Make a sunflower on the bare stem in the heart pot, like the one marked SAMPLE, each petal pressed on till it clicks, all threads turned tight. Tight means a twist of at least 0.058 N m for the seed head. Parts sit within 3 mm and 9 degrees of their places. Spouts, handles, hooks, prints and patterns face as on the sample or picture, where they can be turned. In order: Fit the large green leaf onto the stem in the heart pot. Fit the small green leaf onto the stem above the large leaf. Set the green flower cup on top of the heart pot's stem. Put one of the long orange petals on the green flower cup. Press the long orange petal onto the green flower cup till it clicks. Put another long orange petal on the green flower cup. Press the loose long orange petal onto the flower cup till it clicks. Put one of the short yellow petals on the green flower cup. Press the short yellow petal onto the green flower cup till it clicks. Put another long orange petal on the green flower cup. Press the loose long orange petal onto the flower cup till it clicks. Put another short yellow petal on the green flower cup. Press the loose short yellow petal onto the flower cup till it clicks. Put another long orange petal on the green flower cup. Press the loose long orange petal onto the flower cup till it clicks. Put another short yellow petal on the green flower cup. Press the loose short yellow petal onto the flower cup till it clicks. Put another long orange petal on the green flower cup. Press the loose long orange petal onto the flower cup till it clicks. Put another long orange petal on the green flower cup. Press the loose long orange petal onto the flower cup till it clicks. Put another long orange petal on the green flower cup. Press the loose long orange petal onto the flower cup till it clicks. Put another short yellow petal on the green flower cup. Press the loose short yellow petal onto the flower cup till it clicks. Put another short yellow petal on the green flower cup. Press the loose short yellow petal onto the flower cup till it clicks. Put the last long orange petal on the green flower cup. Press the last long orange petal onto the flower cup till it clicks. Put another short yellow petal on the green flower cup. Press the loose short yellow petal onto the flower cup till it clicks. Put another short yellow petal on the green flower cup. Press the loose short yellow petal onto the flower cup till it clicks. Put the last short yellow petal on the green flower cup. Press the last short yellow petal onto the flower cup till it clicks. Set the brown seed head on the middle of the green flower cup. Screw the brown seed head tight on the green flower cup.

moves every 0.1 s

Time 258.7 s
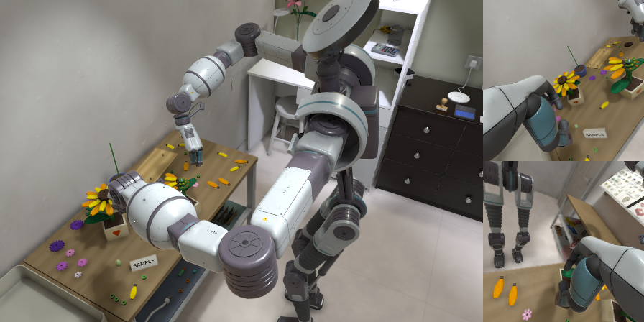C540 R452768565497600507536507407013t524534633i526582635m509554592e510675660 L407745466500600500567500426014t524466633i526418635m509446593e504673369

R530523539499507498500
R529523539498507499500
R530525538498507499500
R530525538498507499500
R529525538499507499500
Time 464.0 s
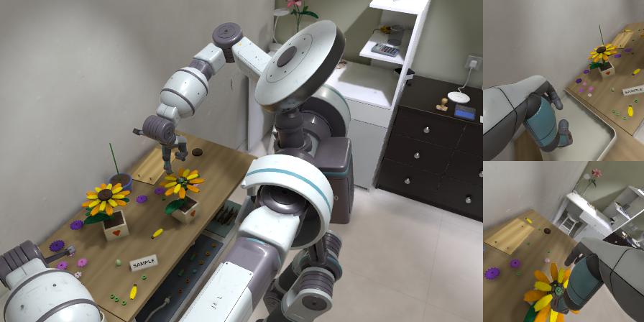C540 R434752544496599490540510591053t522509653i521609655m509554593e491654603 L368733396500600500566500425014t524466633i526418635m509446593e466671298

R485514553501484500500i500495500e529503518
R485516553502484500500t500499500i500499500e528504517
R486518552502484501500t500508500i500491500m500500499e526505515
R486519551502484501500t500501500i500499500m500500501e525506514
R486520551501484501500t500507500i500493500m500500499e528515515
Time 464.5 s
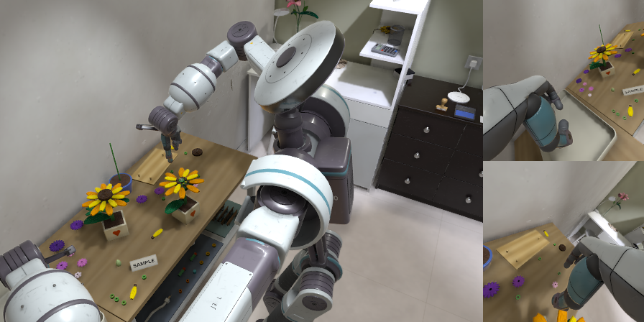C540 R427761571500600492511508599043t521514653i521602655m509554592e505656611 L368733396500600500566500425014t524466633i526418635m509446593e466672297

R486521551501484501500t500498500i500502500m500500501e529522515
R487524551502484502500
R487524550502484502500
R486523549502484502500e522520509
R486525549501484502500e522522508
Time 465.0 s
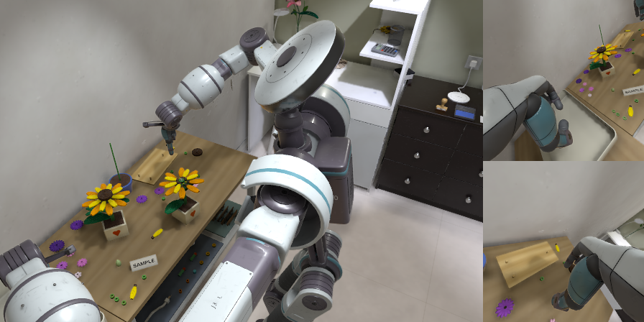C540 R419772598502600494482506598045t522513653i521603655m509554593e518666617 L368733396500600500566500425014t524466633i526418635m509446593e466672298

R487527550501484502500
R487525550502484502500
R488527549502484502500
R487528549501484502500
R486527548501484502500
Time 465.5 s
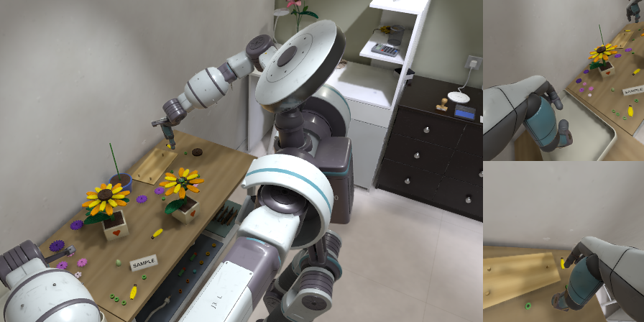C540 R413786624503600497454504589046t522513653i521603655m509554593e523673619 L368733396500600500566500425014t524466633i526418635m509446593e466671298

R486528547501484503500e502521501
R487529547501485503500
R489530545501485502500
R488524539501487503500
R492522530501489502500
